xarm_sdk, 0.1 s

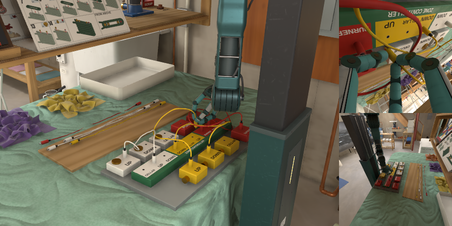R 233 -90 909, 35 54 -76, 33 69 64, 13, tips 0 -23 152, 9 5 150, -9 5 150. Base. Camera -465 1075 1549, 53 -74 -42, -81 -59 2
arm.set_servo_cartesian([233.3, -90.0, 909.0, 139.9, 3.6, 151.9])
arm.set_gripper_position(72)
arm.move_thumb(0.0, -23.3, 152.5)
arm.move_index(8.9, 5.2, 150.0)
arm.move_middle(-8.7, 5.0, 149.7)
base.move(0.0, 0.0, 0.0)

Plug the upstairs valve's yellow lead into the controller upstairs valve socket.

arm.set_servo_cartesian([231.8, -86.0, 892.8, 133.8, 0.3, 148.6])
arm.set_gripper_position(0)
arm.move_thumb(0.0, -24.0, 152.4)
arm.move_index(-3.2, -0.9, 142.9)
arm.move_middle(3.6, -1.3, 141.8)
base.move(0.2, 0.0, 0.0)
